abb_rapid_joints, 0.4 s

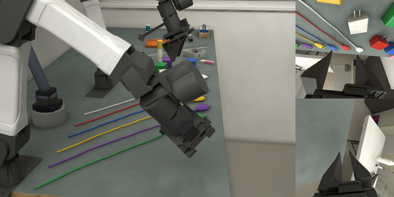R joints 4 11 113 22 64 63, 462 -163 896, 48 47 -74, 59 45 67, 26. L joints -27 -13 119 51 76 -28, 310 406 911, 44 -4 -90, 7 100 -1, 70. Camera 553 -894 1297, -24 89 -39, 97 26 -1
T_ROB_R: MoveAbsJ [3.9,10.7,112.5,22.0,64.3,63.0], vmax, fine, tool0;
T_ROB_R: g_MoveTo 25.8;
T_ROB_L: MoveAbsJ [-27.1,-13.1,119.4,51.0,76.5,-28.2], vmax, fine, tool0;
T_ROB_L: g_MoveTo 70.0;

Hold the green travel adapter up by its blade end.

T_ROB_R: MoveAbsJ [17.7,20.6,99.1,22.9,72.1,50.8], vmax, fine, tool0;
T_ROB_R: g_MoveTo 26.0;
T_ROB_L: MoveAbsJ [-40.0,-18.5,125.9,47.6,67.8,-39.9], vmax, fine, tool0;
